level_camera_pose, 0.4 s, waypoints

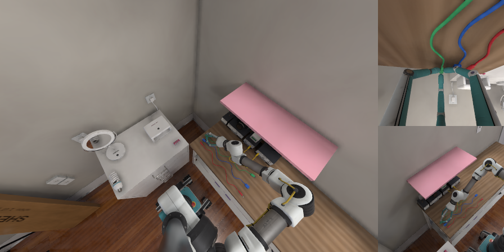R 152 976 415, -50 67 56, -87 -32 -38, 11, tips 0 -9 199, 9 9 199, -11 6 200. Base. Camera 1758, 0 89 47, 100 0 0
R538744354450567556413468462011t500500500i500500500m500500500 B500500500

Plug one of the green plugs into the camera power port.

R547737352467567567406467486000t500509497i491487495
